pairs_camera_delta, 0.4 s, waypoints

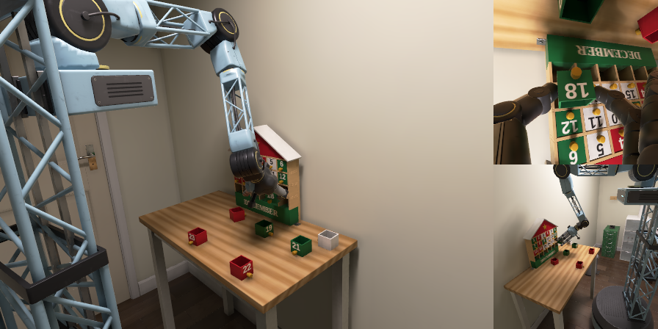R 95 112 1162, 35 42 84, -85 -22 47, 46, tips 0 -36 176, 30 106 172, 0 33 177, -30 95 176. Camera 562, -7 -97 -25

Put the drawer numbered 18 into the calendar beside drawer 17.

position x=+7 y=-2 z=+7 rotation rx=-0.1 ry=+0.1 rz=+0.1 grip=-15 thumb thumb_x=+0 thumb_y=+13 thumb_z=-3 index index_x=+0 index_y=+2 index_z=-2 middle middle_x=+0 middle_y=-19 middle_z=-5 ring ring_x=+0 ring_y=+1 ring_z=+0
